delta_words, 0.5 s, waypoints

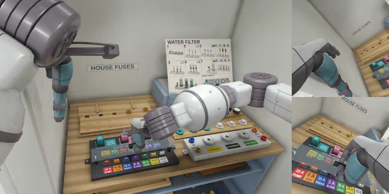R -2 570 564, -12 99 3, -19 -5 98, 0, tips 25 43 134, 28 70 135, 9 56 78. L -190 240 400, -19 96 18, 34 24 -91, 119, tips 22 14 152, 30 -130 154, 6 -130 154. Base. Camera 650, 4 52 85, 100 -7 0

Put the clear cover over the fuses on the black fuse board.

R down 4 near 1 tipaway 0t501505498i501495498m500500500 L right 0 B500500500
